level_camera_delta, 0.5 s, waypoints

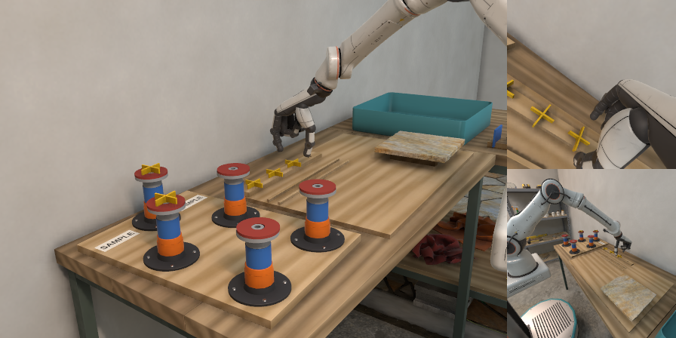R 100 457 1440, -1 100 0, -80 -1 60, 47, tips 21 19 177, 21 113 178, 9 62 105, -14 57 93, -30 55 84. Base. Camera 1355, -1 34 94, 100 4 0

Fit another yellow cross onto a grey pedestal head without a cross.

R499500497500500500501i500501500m500500500r500500499l500500500
